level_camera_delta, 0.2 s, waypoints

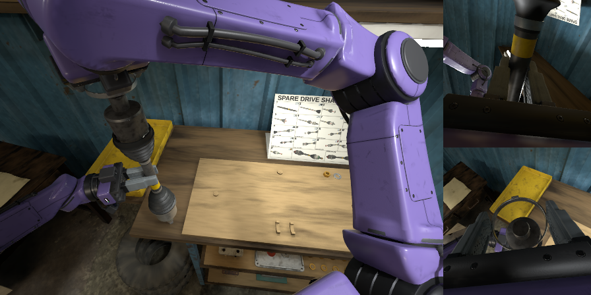R -190 146 318, -46 58 68, 83 0 56, 80. L -184 424 320, 97 -1 25, -25 0 97, 25. Base. Head -23 45. Camera 713, 0 71 71, 100 0 0

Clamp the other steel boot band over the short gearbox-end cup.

R502524497501500500490 L500499499500500500490 B500500500 E500500
